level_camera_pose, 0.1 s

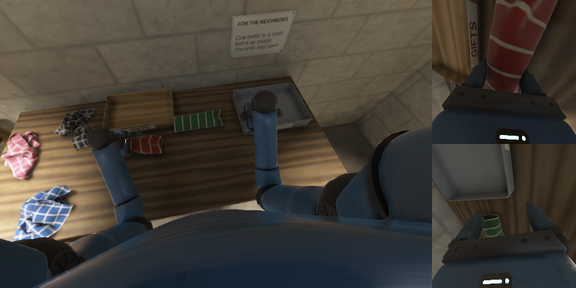R 138 616 446, -6 94 33, 17 34 -92, 93. L -388 678 367, -8 91 40, 17 41 -90, 67. Base. Camera 745, 0 88 48, 100 0 0
R535654362494594533517534408093 L403669342492591540517541410067 B500500500

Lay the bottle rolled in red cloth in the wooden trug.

L403663345492591542517542411060
